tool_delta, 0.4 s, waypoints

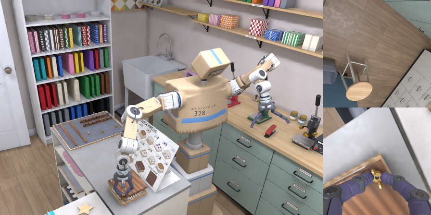R -142 1092 1061, 0 100 1, -99 0 -10, 9, tips 0 -13 145, 0 12 146. L 677 838 1379, 26 91 -33, 88 -36 -30, 126, tips 0 101 127, 0 -100 130. Base. Camera 2031, 3 48 88, 100 -5 0

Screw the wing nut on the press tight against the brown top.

R500500501500500536491t500515493i500475488 L500500500500500500500t500500499i500498499 B500500500
